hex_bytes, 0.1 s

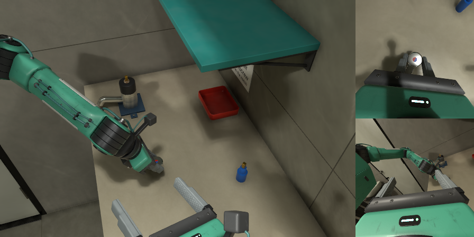R -49 442 254, -58 7 81, 78 33 54, 110. L -75 720 523, 44 86 25, 47 1 -88, 39. Base. Camera 773, -1 72 70, 100 1 0

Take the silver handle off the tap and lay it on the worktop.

8008008008008008000007C3845854800800800BBF800800800
